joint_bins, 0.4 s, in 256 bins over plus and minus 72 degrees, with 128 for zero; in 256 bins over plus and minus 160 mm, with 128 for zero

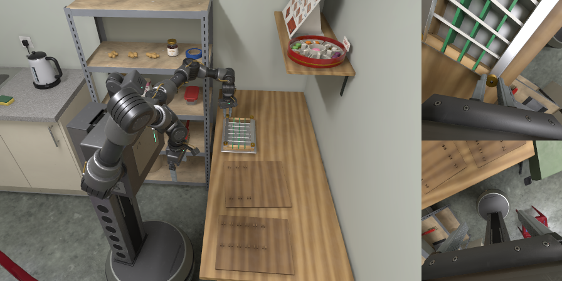R joints 154 2 -115 134 -29 32 -134, 289 -40 331, 0 0 -100, 0 -100 0, 110. L joints 79 87 -96 73 -74 4 -162, 329 727 64, 0 0 -100, -86 -51 0, 23. Torso joints 741. Base. Camera 654 -867 1268, -20 72 -66, 97 26 -1

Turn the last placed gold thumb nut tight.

128 128 128 128 128 128 128 255 123 128 133 127 128 128 199 89 128 128 128 128
